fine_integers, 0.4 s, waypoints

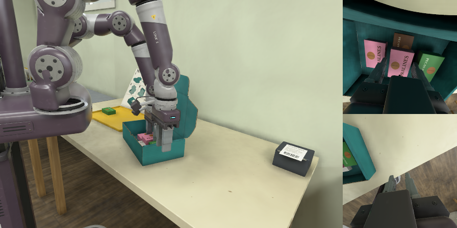R 330 -272 150, 0 0 -100, 0 -100 0, 30. L 408 -5 52, 0 1 -100, 0 -100 -1, 69. Base. Camera 64 -799 451, 46 83 -32, 88 -46 5
33037,-27196,15042,-31400,-14,37,2978,40823,-520,5159,-31361,-50,22,6897,0,0,0

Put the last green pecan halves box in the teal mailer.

32994,-27159,15047,-31403,-14,37,2978,40783,-547,5501,-31402,-119,-58,6300,9,49,-5
